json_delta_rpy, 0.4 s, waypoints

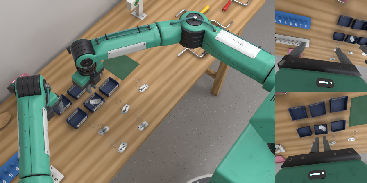R 687 58 946, 0 -1 -100, 0 -100 1, 14. L 679 268 1003, 0 0 -100, 0 -100 0, 110. Camera 116 483 2043, 33 -40 -85, -78 -63 0

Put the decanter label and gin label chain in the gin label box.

{"right": {"position": {"x": -0.5, "y": -0.1, "z": 34.2}, "rotation": {"roll": 0.0, "pitch": 0.2, "yaw": 0.0}}, "left": {"position": {"x": 0.1, "y": 0.0, "z": -0.1}, "rotation": {"roll": 0.1, "pitch": 0.0, "yaw": 0.0}}}
